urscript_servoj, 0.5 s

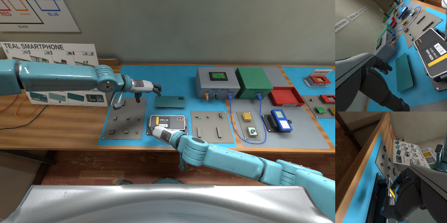R joints 26 27 -73 117 -11 -49 8, 375 25 42, 56 3 -82, 29 93 23, 11, tips 18 28 106, 18 65 107, 7 43 74. L joints 92 39 -114 98 74 -17 -6, 520 90 102, 23 -7 -97, -32 94 -14, 88, tips 15 5 125, 21 -98 126, 4 -98 125. Torso joints 306. Base. Head 0 58. Camera 138 0 586, 53 0 -85, 0 -100 0
servoj([0.4614, 0.4642, -1.2662, 2.0450, -0.2001, -0.8604, 0.1431]) # right
rq_move(226) # right
set_thumb([0.018, 0.028, 0.106]) # right
set_index([0.018, 0.065, 0.107]) # right
set_middle([0.007, 0.043, 0.074]) # right
servoj([1.6005, 0.6819, -1.9924, 1.7053, 1.2916, -0.2971, -0.1125]) # left
rq_move(21) # left
set_thumb([0.015, 0.005, 0.125]) # left
set_index([0.021, -0.098, 0.126]) # left
set_middle([0.004, -0.098, 0.125]) # left
set_torso([0.306])
set_base([0.000, 0.000, 0.0000])
set_head([0.0013, 1.0126])

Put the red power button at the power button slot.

servoj([0.5819, 0.5207, -1.4339, 1.9999, -0.2217, -0.7445, -0.0466]) # right
set_thumb([0.017, 0.028, 0.107]) # right
set_index([0.018, 0.066, 0.107]) # right
set_middle([0.007, 0.044, 0.074]) # right
servoj([1.5995, 0.6814, -1.9929, 1.7042, 1.2920, -0.2961, -0.1132]) # left
rq_move(23) # left
set_base([0.000, 0.000, 0.0001])
set_head([0.0020, 1.0100])
